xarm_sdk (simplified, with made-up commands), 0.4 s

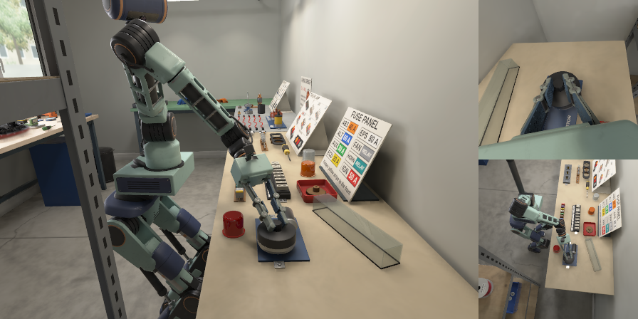R 446 -363 877, 42 -70 -57, -86 -51 -1, 24. Camera 436 -971 1239, -11 94 -32, 99 11 -3
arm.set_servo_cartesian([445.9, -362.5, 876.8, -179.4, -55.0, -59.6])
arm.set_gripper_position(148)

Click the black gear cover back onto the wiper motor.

arm.set_servo_cartesian([446.0, -362.5, 878.8, -179.3, -55.1, -59.7])
arm.set_gripper_position(285)
